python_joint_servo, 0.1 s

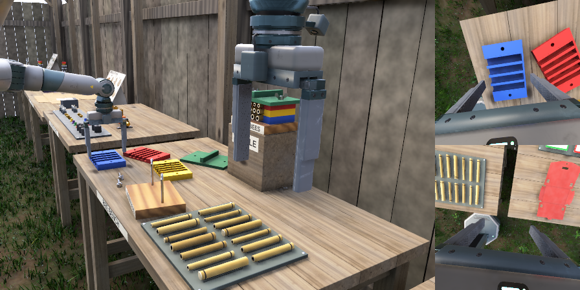R joints -21 133 25 117 126 -72 38, 482 -360 322, 0 0 -100, 0 -100 0, 128. L joints 76 77 -86 69 -89 79 -99, 523 725 43, 0 0 -100, 100 -3 0, 128. Torso joints 712. Base. Camera 159 -754 495, 49 82 -28, 86 -51 2
right.servo_j([-0.369, 2.322, 0.445, 2.035, 2.196, -1.250, 0.670])
right.gripper.move(0.128)
left.servo_j([1.319, 1.340, -1.508, 1.210, -1.558, 1.376, -1.731])
left.gripper.move(0.128)
torso.move(0.712)
base.move(0.000, 0.000, 0.000)

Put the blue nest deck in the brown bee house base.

left.servo_j([1.312, 1.328, -1.504, 1.145, -1.549, 1.375, -1.777])
